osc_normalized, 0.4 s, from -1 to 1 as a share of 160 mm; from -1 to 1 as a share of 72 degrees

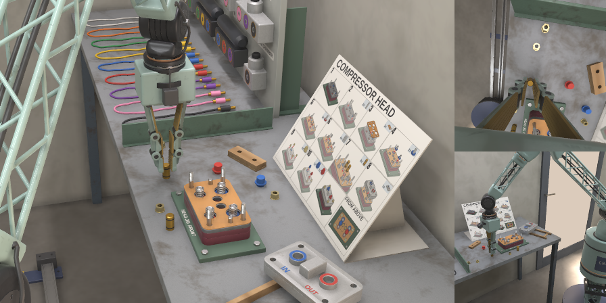R 293 -771 56, 0 0 -100, -65 -76 0, 16. Base. Camera -591 392 930, 45 -74 -50, -84 -54 3

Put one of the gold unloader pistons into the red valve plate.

[-0.290, 0.099, 0.398, 0.000, 0.000, 0.000, 1.00, 0.000, 0.000, 0.000]
